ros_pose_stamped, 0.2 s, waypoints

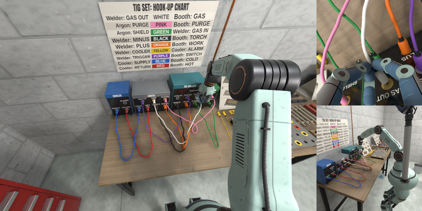R 579 -175 139, 9 -1 -100, 88 46 8, 2, tips 0 -5 148, 13 7 147, -5 4 149. Base. Head -8 46. Camera 51 199 685, 69 -10 -72, -14 -99 0
pose: {position: {x: 0.5789, y: -0.1748, z: 0.1393}, orientation: {x: 0.519, y: 0.854, z: 0.019, w: 0.041}}
gripper: {position: 0.0020}
thumb: {thumb_x: 0.0000, thumb_y: -0.0054, thumb_z: 0.1478}
index: {index_x: 0.0134, index_y: 0.0066, index_z: 0.1471}
middle: {middle_x: -0.0054, middle_y: 0.0038, middle_z: 0.1495}
base: {forward: 0.0000, left: 0.0000, turn_left: 0.000}
head: {pan: -0.138, tilt: 0.803}

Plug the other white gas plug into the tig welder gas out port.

pose: {position: {x: 0.5810, y: -0.1741, z: 0.1393}, orientation: {x: 0.518, y: 0.854, z: 0.021, w: 0.043}}
gripper: {position: 0.0002}
thumb: {thumb_x: 0.0000, thumb_y: 0.0034, thumb_z: 0.1434}
index: {index_x: 0.0050, index_y: 0.0027, index_z: 0.1431}
middle: {middle_x: 0.0071, middle_y: -0.0038, middle_z: 0.1421}
base: {forward: 0.0001, left: 0.0000, turn_left: 0.000}
